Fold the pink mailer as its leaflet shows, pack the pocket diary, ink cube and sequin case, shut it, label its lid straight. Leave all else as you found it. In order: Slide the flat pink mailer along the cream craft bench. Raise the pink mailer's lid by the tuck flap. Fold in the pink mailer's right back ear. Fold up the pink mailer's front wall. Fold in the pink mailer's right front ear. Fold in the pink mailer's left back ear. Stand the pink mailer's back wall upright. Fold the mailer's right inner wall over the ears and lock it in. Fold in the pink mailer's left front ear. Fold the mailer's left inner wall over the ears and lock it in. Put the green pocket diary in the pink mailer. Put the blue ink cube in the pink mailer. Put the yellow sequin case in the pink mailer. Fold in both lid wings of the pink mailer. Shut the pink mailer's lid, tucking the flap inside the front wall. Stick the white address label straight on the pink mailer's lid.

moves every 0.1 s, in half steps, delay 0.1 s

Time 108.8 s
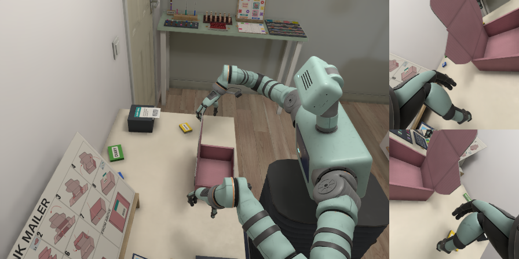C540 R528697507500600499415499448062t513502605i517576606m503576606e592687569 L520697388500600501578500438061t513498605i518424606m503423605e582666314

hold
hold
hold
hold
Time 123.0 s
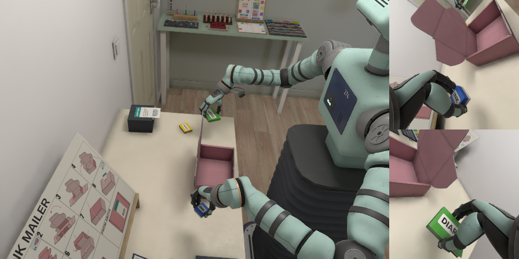C540 R531698512499600500408499460051t512506604i518569605m503570605e618669551 L519698388480597489562504421030t512485605i517442605m503442605e593647323

Re501494496 Le500494503
R503494500
hold
hold
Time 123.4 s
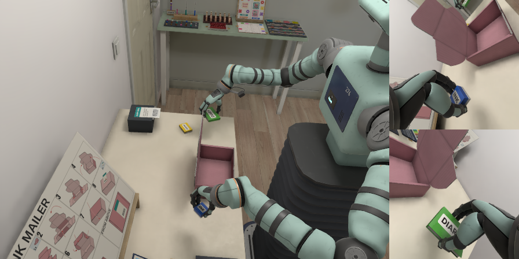C540 R531697512499600500408499460051t512506604i518569605m503570605e618668550 L519698388480597489562504421030t512485605i517442605m503442605e593646323

hold
hold
R523498488500484500500
R545502475500468500500
R551506451500456500500
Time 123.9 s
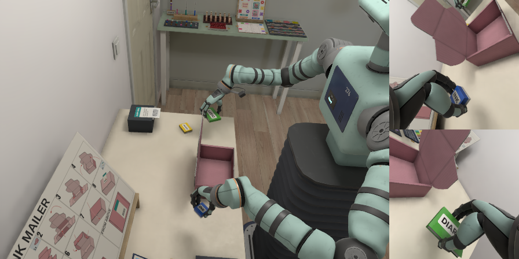C540 R533698511499600500410499456051t512506604i518569605m503570605e619668551 L519698388480597489562504421030t512485605i517442605m503442605e593646323

R545506431500450500500t502517499i499489499
R520504410500452500500
R497504398498458499500e441516458
R485504393498460499500e433516446
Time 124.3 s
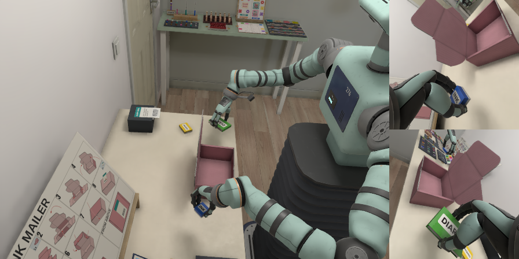C540 R541700496499600500430499428051t513506605i517569605m503569605e618668551 L519697388480597489562504421030t512485605i517442605m503442605e593646323

R483504392499460502500e430510444
R486504395499458502500e429506441 Lt502483496
R491508399500454500500t500518499m501494499e432504435
R492522410500458500500
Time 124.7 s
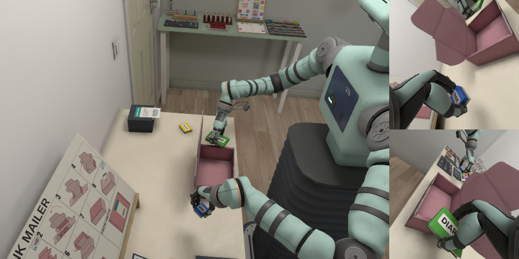C540 R537702473499600499456499410051t514506605i517569605m503569605e603670538 L519698387480597489562504421030t512485605i517442605m503442605e593646323

R492538425499466502500
R496558458499482502500
R500572487
R503566503499500502500
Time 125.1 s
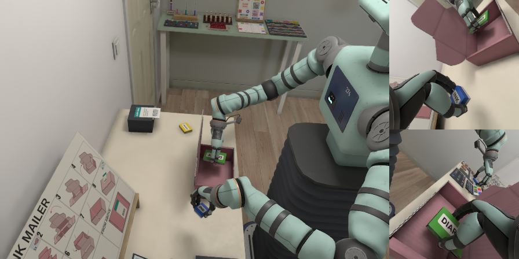C540 R535713457500600499480499402051t513506605i517569605m504569605e595673524 L519698387480597489562504421030t513485604i517442605m503442605e593646323

R505550504
R503534503t499517498
R502520501500500500500
R502508501
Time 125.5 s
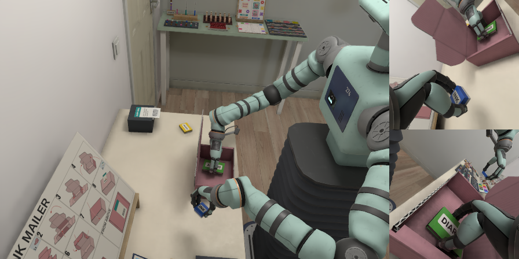C540 R535724457499600498480498402051t513506605i517569605m504569605e597675522 L519697387480597489562504421030t513485604i517442605m503442605e593646323

R502500501 L502496501
hold
hold
hold
hold
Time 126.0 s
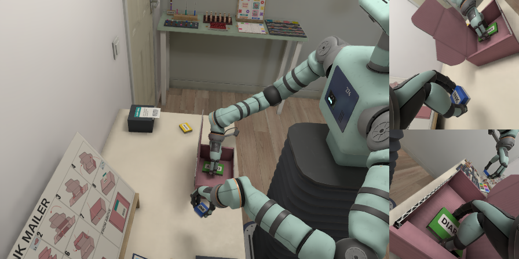C540 R535725457500600499480498402051t512506604i517569605m504569605e597675521 L519697387480597489562504421030t513485604i517442605m503442605e593646323

R500496503
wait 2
Rt502518499i500490499
hold
Rt501513499i500492499m500495499
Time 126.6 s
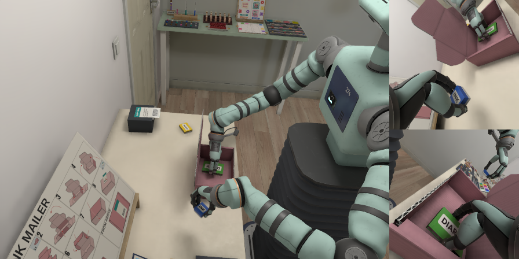C540 R535725457500600499480499402051t512506604i517569605m504569605e597675522 L519697387480597489562504421030t513485604i517442605m503442605e593646323

Rt500504500i500497500m500498500
R502494501t499499500i500501500m500501500
Rt499499500m500502500
R502494501t500499500i500502500m500502500
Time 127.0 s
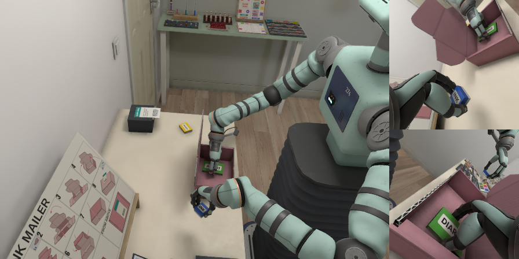C540 R535725457500600499480498402054t512504604i517570605m504570606e597675522 L519697387480597489562504421030t513485604i517442605m503442605e593646323

R503494500t500498500i500503500m500503500
R503492500t500495500i500507500m500507500
R503478503t500494500i500508500m500508500
R503462503t500497500 L507496501
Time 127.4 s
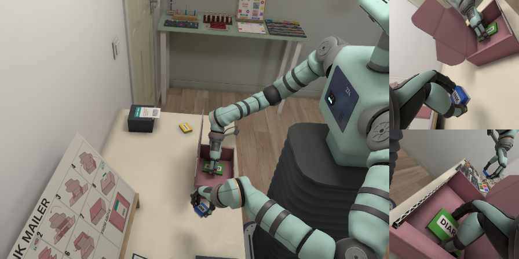C540 R535724457500600499480499402062t512500604i517575606m504575606e597675522 L519697387480597489562504421030t513485604i517442605m503442605e593646323

R502442501 L529500503500506500500
R502426504t501501500e486484517 L550504508500514500500
R504418517500502500500e489482525 L560504532500520500500
R507422535500506500500 L556506560500522500500
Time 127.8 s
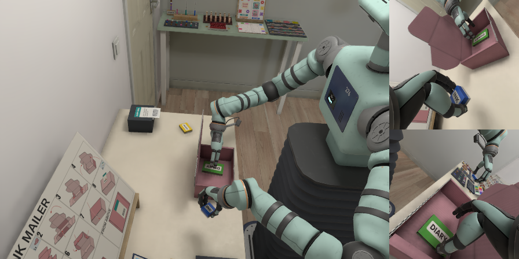C540 R535710458499600499480498402068t512499604i517579606m504580606e595672525 L526698389479597491556504417030t513485604i517442605m503442605e596645321

R509448565500510500500 L534506584500520500500
R511476593502512501500 L510504600500516500500
R512488604500514503500 L497504604500514500500
R512492601499516502500 L491506602500516500500
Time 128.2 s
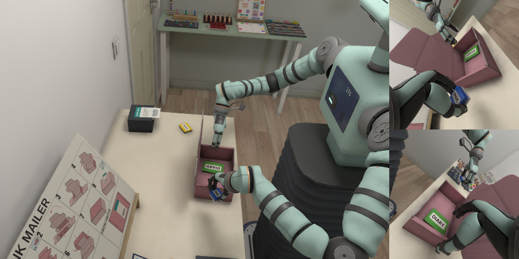C540 R537701473498600499472499404068t513499604i517579606m504580606e599668537 L531700408478597494544504410030t513485604i517442605m503442605e592651327

R508494600502522501500e553490549 L485506599501518498500
R500494599503526503500e549490541 L481510594503518500500
R489500598503532503500e543490533 L483526580502514501500
R476504592503538505500e533494523 L487544562502510501500
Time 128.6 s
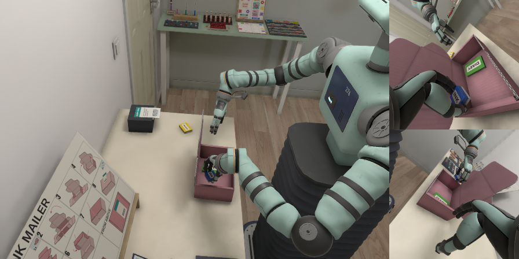C540 R537700498496600501452499412068t513499604i517579606m504580606e613665551 L527705431478598497531504405030t513485604i517442605m503442605e579658347

R455508579503542505500e512500505 L493560533502506501500
R435514563503542505500e486506486 L499570507
R419518547505540507500e465510473 L503562497
R411522535505538507500e453512463 L501544496
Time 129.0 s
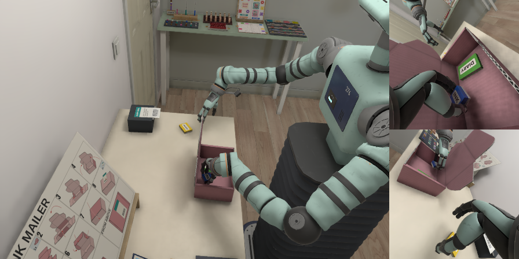C540 R526703513493600504430498428068t513499604i517579606m504580606e613665551 L526717436478597498528504404030t513485604i517442605m503442605e580662353

R414534528503536505500 L501530496
R424544525503530505500 L501518498
R443548518505520504500 L503508500
R462544508503512503500
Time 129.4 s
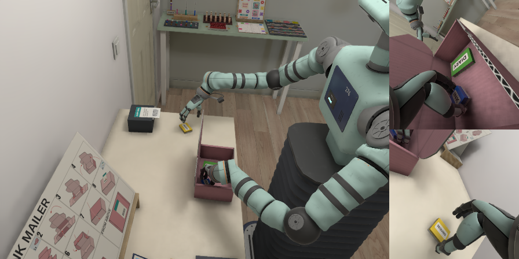C540 R508712520492599507415497447068t513499604i517579606m504580606e603667543 L526724436478597498529505404030t513485604i517442605m503442605e581665355

R482526500
R497506497502502501500
R503498497
hold
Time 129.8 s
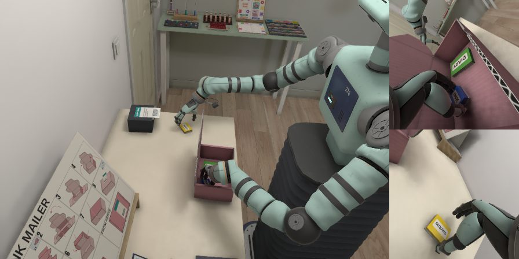C540 R505717521492599509413497451068t513499604i517579606m504580606e599668539 L526724436478597498529505404030t513485604i517442605m503442605e581665355

hold
hold
R501496496
hold
hold
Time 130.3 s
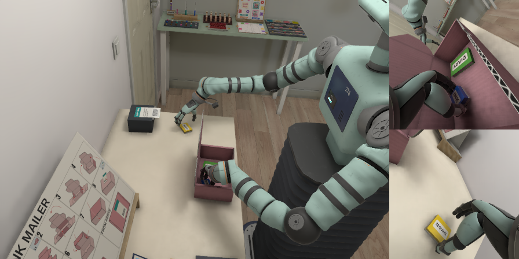C540 R504717520492599509413497451068t513499604i517579606m504580606e599668538 L526724436478597498529505404030t513485604i517442605m503442605e581665355

hold
R500508497502498501500t500506500i500496500m499496500 Lt500491499i500505499m500504499
R500520497502496501500 L501496498t499500500i500501500m500501500
R500526497i500496500m500495500 L501494498t500501500i500499500m500499500
R500528497t500505500i500496500m500495500 Lt500501500i500498500m500498500
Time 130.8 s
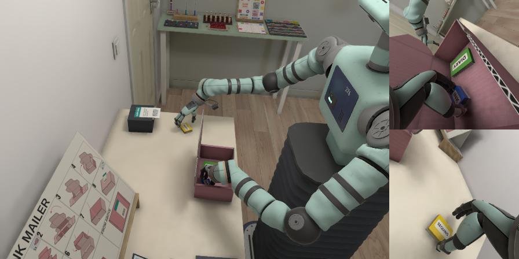C540 R504720520491599509414497449062t513503604i517577606m503577606e599668537 L526724436478597498529505404031t513486605i517442605m503442605e581665355

R501522498t500505500i500496500m500495500 L503494500t500501500i500497500m500497500
R503514500t500505500i500496500m500495500 L503492500t500502500i500497500m500497500
R503506500t500505500i500496500m500495500 L501478498t500506500i500492500m500491500
Rt500504500i500496500m500495500 L501458498t500504500
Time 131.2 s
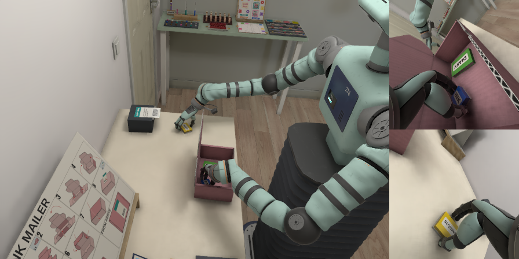C540 R504725520491599509414497449051t513508604i517572605m503571606e598669535 L526723436478597498529505404036t512487605i518439606m503439606e581665355

R501496498t500504500i500496500m500495500 L501436498t500502500
Rt500504500i500495500m500495500 L502420494498504499500
Rt500504500i500495500m500494500 L506420474497516497500t500499500
Rt500499500i500495500m500499500 L510434451494530498500e481442451
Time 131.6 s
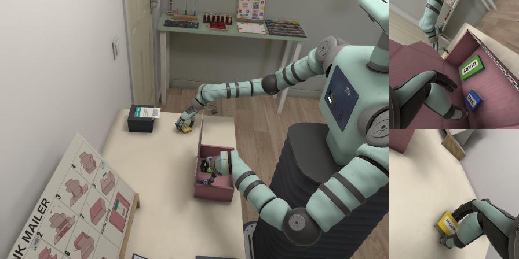C540 R504726520491599509414497449042t513512604i517567606m503566606e598669535 L526711435478597498528504404047t512491605i518432606m503431606e578660351

Ri500498500 L512458429491544495500e491442448
Rt500506499i500497499m500498499 L515478413488554493500e496448452
Rt500514498i500494499m500495498 L514488408489558491500
R503494500t501519497i500491498m500494498 L512488411491560492500
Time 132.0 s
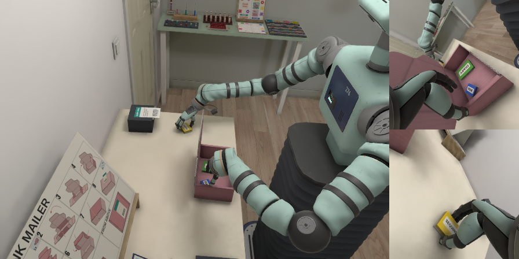C540 R504726520491599509414497449041t513511604i517564605m503565606e598669535 L528701421480598498498497400046t512490605i518432606m503431606e576648340

R502480501t501517497 L500482422491560492500
R503464500t501517497i500489498m500493499 L484478437488558493500
R511448493500498500500 L466470456488558493500
R520438488500494500500 L455464473488558493500
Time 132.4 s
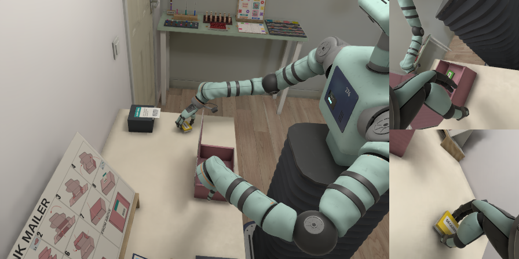C540 R504722520491599509414497449038t513514604i517564605m503564605e599669537 L528698404484599498454491411046t512490605i518432606m503431606e574641337

R531426484499492502500 L450462479488558493500
R542418478497492500500 L450462479487556494500
R561432470498488499500 L456466481490550497500
R578454463501484498500e545500524 L468472486493538496500
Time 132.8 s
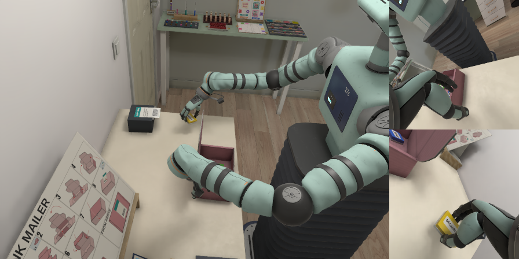C540 R510707516490599509416496445038t513514604i518564605m503564605e604667543 L518691399488599496421488440046t512490605i518432606m503431606e563633350

R589474459500480500500e553508521 L484482492494522498500
R594488456498480499500e557508519
R594498453498480499500e555508515
R586498450498480499500e548506509
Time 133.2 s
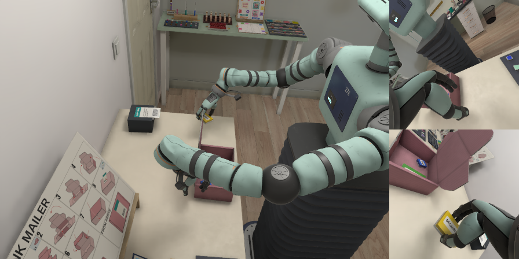C540 R528700508489599508424496435038t513514604i518564605m503564605e616668549 L513687397490599495411488456046t512490605i518432606m503431606e558629358

R564498449500484497500e527508499
R540498450500490497500
R518498469
hold
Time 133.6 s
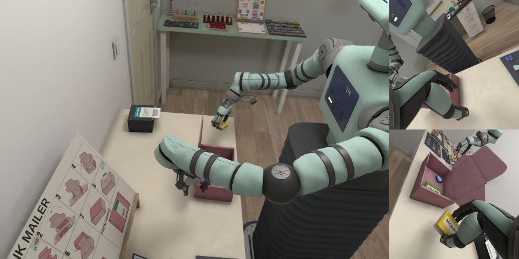C540 R542700497488599507432497427038t513514604i518564605m503564605e623670549 L513687397489599494411488456046t512490605i518432606m503431606e558629359

R503498497
hold
hold
hold
R506496477500484500500
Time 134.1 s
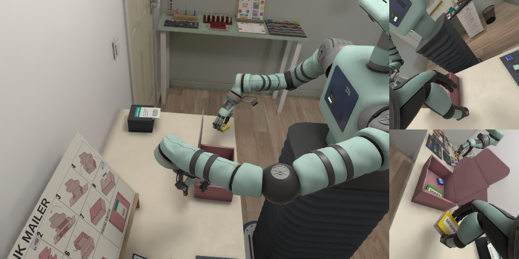C540 R542700496489599506433497426038t513514604i518564605m503564605e623671548 L513687397489599494411488456046t512490605i518432606m503431606e558629359

R510496451500468500500
R512498429500458500500
R512500411500452500500
R505500400500460500500e445514454
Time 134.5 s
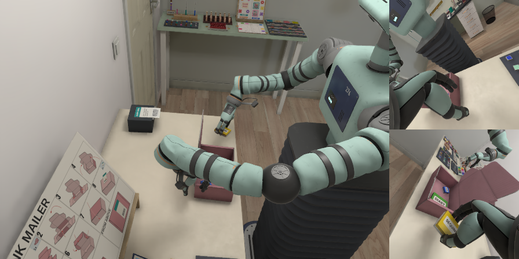C540 R544701486488599504449497414038t513514604i518564605m503564605e617670547 L513687397489599494411488456046t512490605i518432606m503431606e558629359

R499502395499472502500e445520438
R496502392499480502500e446518434
R495502394498484499500e447514429
R492502397500484500500e449510424
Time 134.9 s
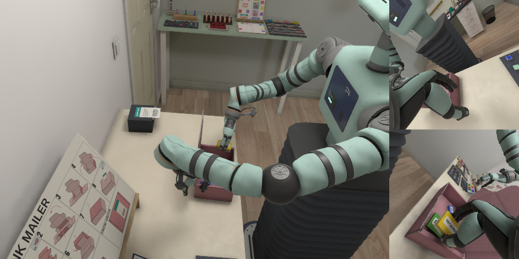C540 R543702464487599501471497404038t513514604i518564605m503564605e605673535 L513687397489599494411488456046t512490605i518432606m503431606e558629359

R491506399500484500500
R493518408499486502500
R496534424499490502500
R499558457499494502500
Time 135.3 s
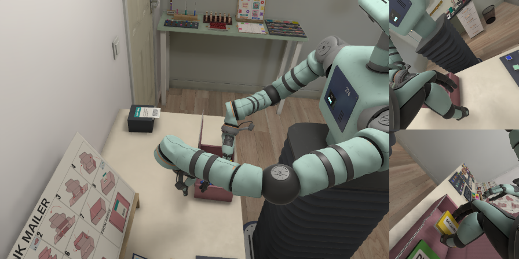C540 R541705441488599500482497402038t513514604i518564605m503564605e595675519 L513687397489599494411488456046t512490605i518432606m503431606e558629359

R500572487
R502566501
R503550505
R502532504
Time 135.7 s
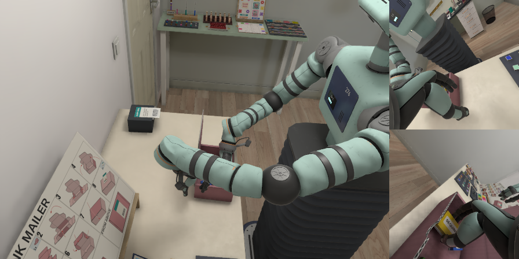C540 R541720436487599499485497401038t513514604i518564605m503564605e597678512 L513687397489599494411488456046t512490605i518432606m503431606e558629358

R502522501
hold
R502500501
hold
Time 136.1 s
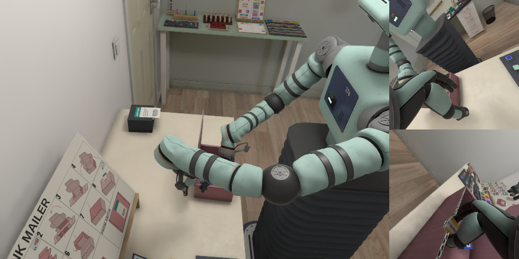C540 R541725436487599499485497401038t513514604i518564605m503564605e598678512 L513687397489599494411488456046t512490605i518432606m503431606e558629359

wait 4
R503498503
hold
hold
R502496501
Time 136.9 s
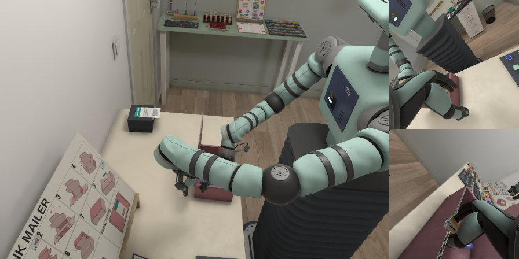C540 R541725436487599499485497401038t513514604i518564605m503564605e598678512 L513687397489599494411488456046t512490605i518432606m503431606e558629359

hold
Rt501509499i500495499m500496499 Lt500503500i500497500m500497500
R503494500t501500500i500499500m500499500
Rt500499500i500501500m500501500 Li500497500
R502494501t499499500i500502500m500502500
Rt499499500i500503500m500503500
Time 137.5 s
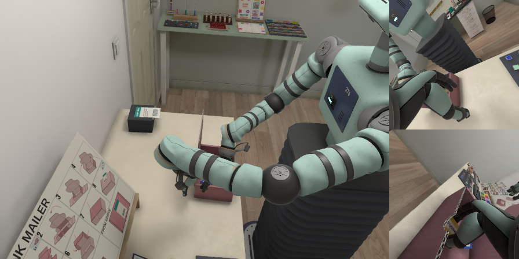C540 R541724436487599499485497401041t514511604i518565605m503564606e598678512 L513687397489599494411488456051t512493605i518429606m503428606e558629359

R502494501t500498500i500503500m500503500
R503486500t500495500i500505500m500506500
R503472500t500496500e498498499
R502452501e493494502
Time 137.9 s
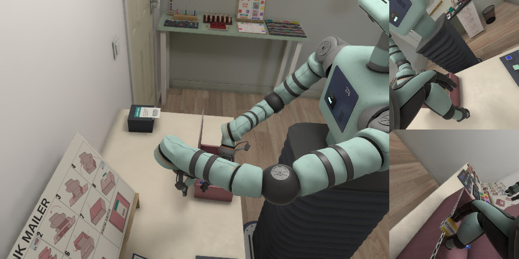C540 R541722436487599499485497401048t513509605i518569605m503569606e598678512 L513687397489599494411488456052t512493605i518429606m503428606e558629359

R502432501i500502500e482488509
R504422511500498500500e477484518
R505420528501496498500
R506436552501492498500
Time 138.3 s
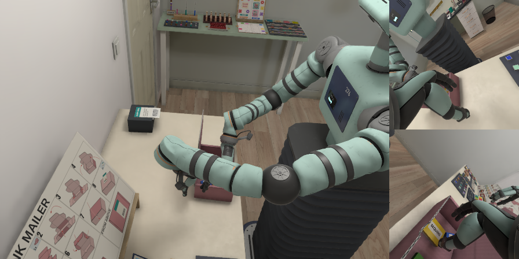C540 R541708438487599499486497401052t513507605i518572605m503572606e596676515 L513687397489599494411488456052t512493605i518429606m503428606e558629359

R509468580503486500500
R512486598504482498500
R512492604504482498500e518478572
R511494603503482497500e523478566
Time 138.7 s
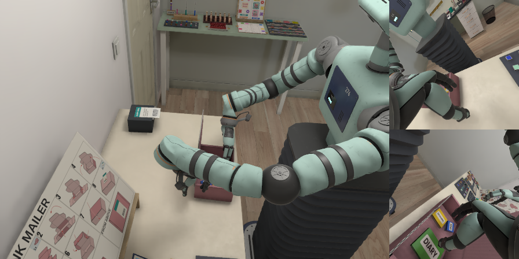C540 R543701455487599500496499400052t513507605i518572605m503572606e595671529 L513687397489599494411488456052t512493605i518429606m503428606e558629359

R511494603504482498500e523472563
R509492601504480498500e521468562
R508492603504478498500e518466557
R494488591507472498500
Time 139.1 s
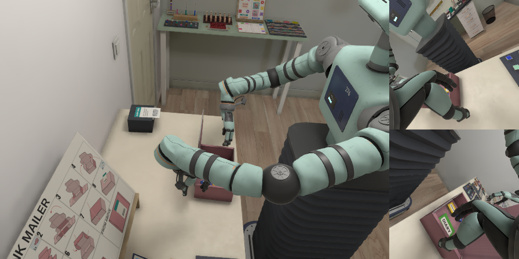C540 R545700478488599500511501401052t513507605i518572605m503572606e601665543 L513687397489599494411488456052t512493605i518429606m503428606e558629359

R471478572508460496500
R454470552511450496500
R445466538511446496500
R442466529511446496500
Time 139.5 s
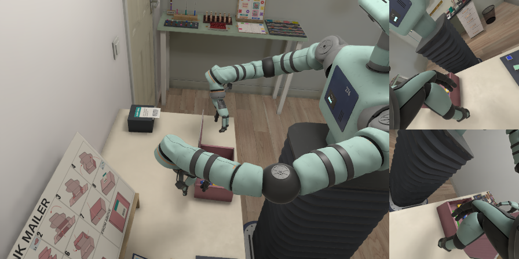C540 R538695493490599503542507409052t513507605i518572605m503572606e594655548 L513687397489599494411488456052t512493605i518429606m503428606e558629359

R441464527513446497500
R451466524511450499500
R459472521508460499500
R474482515506474499500
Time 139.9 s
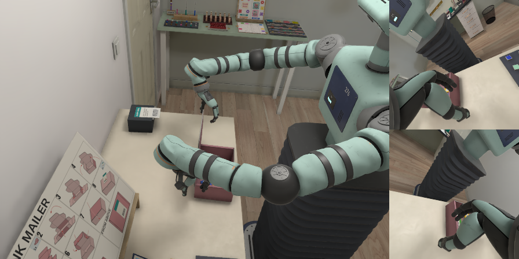C540 R525689498491599506573511433052t513507605i518572605m503572606e577643540 L513687397489599494411488456052t512493605i518429606m503428606e559629358

R491490505
R500494500502498501500
hold
R504498501
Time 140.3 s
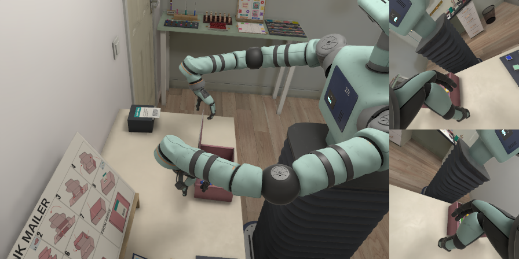C540 R523687500490599507579512439052t513507605i518572605m503572606e573639536 L513687397489599494411488456052t512493605i518429606m503428606e559629358

Le501510508
Le504526511
Le507536514
Le507538516
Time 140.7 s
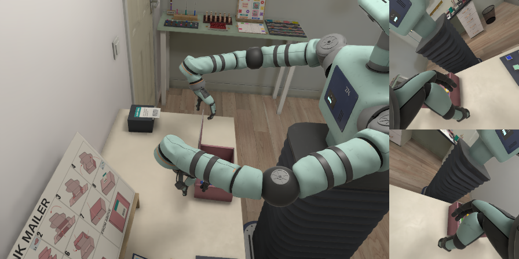C540 R523687500490599507579512439052t513507605i518572605m503572606e573639536 L513687397489599494411488456052t512493605i518429606m503428606e559632359

Le507536519
Le506530521
hold
L503498500
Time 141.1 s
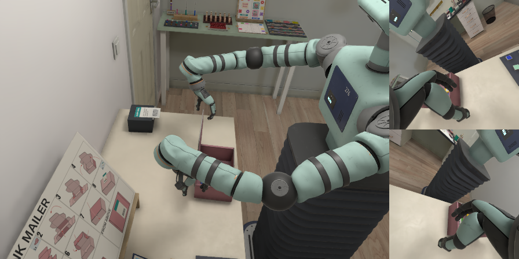C540 R523687500490599507579512439052t513507605i518572605m503572606e573640536 L513687397489599495411488456052t512493605i518429606m503428606e561640362

hold
hold
R500498479500486500500t500502500i500497500m500497500 L502496520500514500500t500498500i500501500m500503500
R495496459500472500500t500505500i500495500m500495500 L504494539500528500500t500495500i500504500m500505500
R495496449500466500500i500495500m500495500 L505494551500534500500m500505500
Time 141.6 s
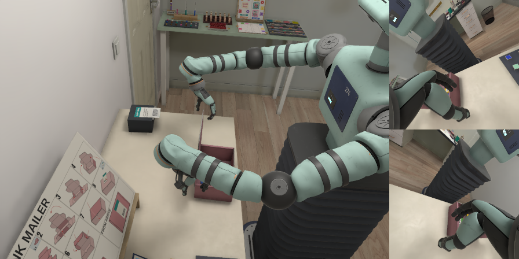C540 R522687497490599506583512445050t513507605i518570605m503570606e571639532 L513687400489599495408488462050t512492605i518429606m503430606e560639366

R497496445502466501500t500505500i500495500m500494500 L506494555500536500500t500496500i500504500m500506500
R497494448502468501500t500504500i500495500m500494500 L509494552502534501500t500496500i500505500m500506500
R500494456500470500500t500504500i500495500m500494500 L509494542502528501500t500496500i500505500m500506500e491486539
R501496467500478500500t500504500i500495500m500494500 L508494530500520500500t500496500i500505500m500506500
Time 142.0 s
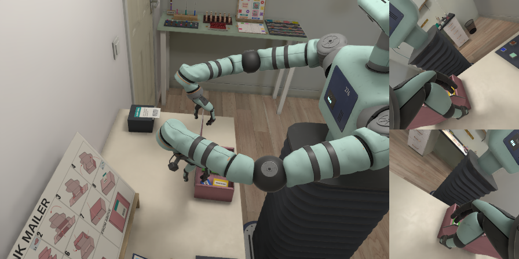C540 R521687487489599505593512465039t513512605i518565605m503564606e567638524 L513687410488599498402488484040t512488605i518433606m503436606e558638374

R502496478499488502500t500504500i500495500m500494500 L506496518499512502500t500496500i500506500m500506500
R503496490500494500500t500504500i500495500m500494500 L504496508499506502500t500496500i500506500m500506500
R503496497500498500500t500504500i500495500m500494500 L503496503500502500500t500495500i500506500m500506500
Rt500505500i500495500m500494500 Lt500495500i500506500m500506500
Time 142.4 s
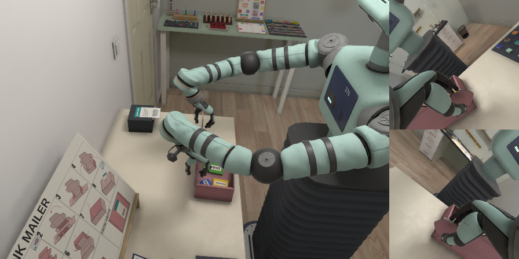C540 R521687482488599503596512476029t513517605i518559605m503557606e565637519 L514686415488599499401488495029t513483605i518440606m503443606e557636379

Rt499505500i500495500m500494500 Lt500495500i500506500m500506500
Rt499505500i500495500m500494499 Lt500495500i500506500m500506500
Rt500505500i500495500m500494499 Lt500495500i500506500m500506500
Rt500505500i500495500m500494500 Lt500495500i500506500m500506500
